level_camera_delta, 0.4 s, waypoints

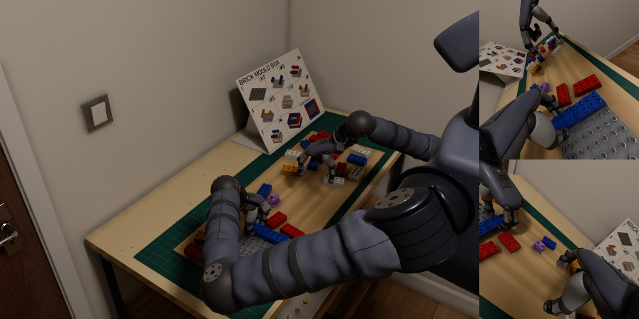R 202 744 1036, 0 100 1, -85 0 52, 75, tips 15 2 124, 24 91 125, 6 92 125, -10 40 66, -22 39 60. L 15 816 895, 1 100 0, -56 1 -83, 25, tips 15 -25 124, 23 -65 125, 5 -65 125, -10 -43 56, -22 -42 51. Camera 852, -2 55 84, 100 4 0

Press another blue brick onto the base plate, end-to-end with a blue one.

R499501501500500500501t500500500i500500500m500500500r500500499l500500499 L500526499499500500485t503470489i498515495m500515494r500500500l500500500
